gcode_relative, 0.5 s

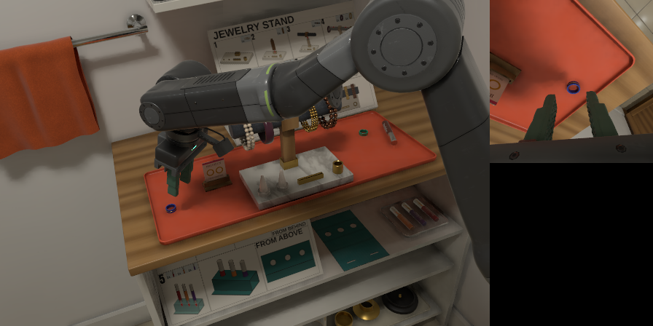R 312 600 84, 9 28 -96, -95 31 0, 34. Base. Camera -316 320 569, 81 18 -56, 15 -98 -11

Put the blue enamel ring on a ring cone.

G91 G1 X2.1 Y17.1 Z-14.9 A-0.4 B0.0 C0.0 S33.9
